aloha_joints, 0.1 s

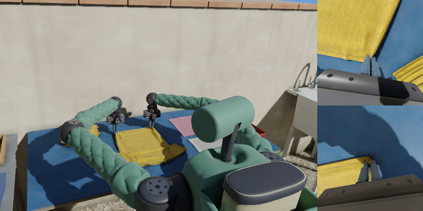R joints 93 23 -98 67 95 -84 44, 981 -100 823, 0 0 -100, 0 -100 0, 8. L joints 94 27 -101 68 96 -83 41, 981 156 823, 0 0 -100, 0 100 0, 3. Torso joints 521. Base. Camera -539 533 1736, 83 -37 -41, -39 -92 5
[1.643, 0.465, -1.760, 1.194, 1.676, -1.442, 0.718, 0.03, 1.618, 0.396, -1.716, 1.164, 1.656, -1.461, 0.761, 0.07, 0.521, 0.000, 0.000, 0.000]

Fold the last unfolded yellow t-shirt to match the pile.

[1.643, 0.465, -1.760, 1.195, 1.676, -1.442, 0.717, 0.00, 1.620, 0.397, -1.715, 1.164, 1.656, -1.463, 0.761, 0.30, 0.521, 0.000, 0.000, 0.000]
